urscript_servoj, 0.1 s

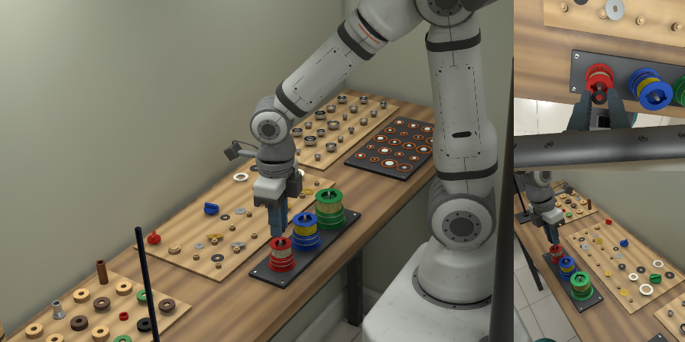R joints -20 1 135 0 44 11, 369 115 99, 1 0 -100, 17 -99 0, 20. Torso joints 370. Camera -362 1234 994, 49 -71 -50, -84 -53 -7
servoj([-0.3571, 0.0107, 2.3518, -0.0043, 0.7733, 0.1882])
rq_move(209)
set_torso([0.370])

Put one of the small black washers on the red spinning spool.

servoj([-0.3573, 0.0402, 2.3709, -0.0048, 0.7251, 0.1887])
rq_move(218)
